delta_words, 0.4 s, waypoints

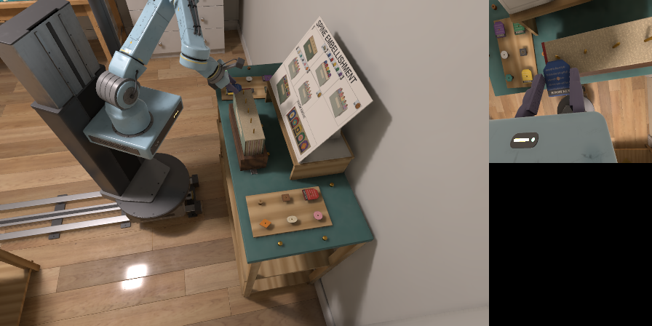R -11 665 756, 63 77 11, 18 -1 -98, 41. Base. Camera 1670, 3 83 55, 100 -4 0

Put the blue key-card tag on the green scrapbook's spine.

R right 30 down 4 away 7 close 6 B500500500
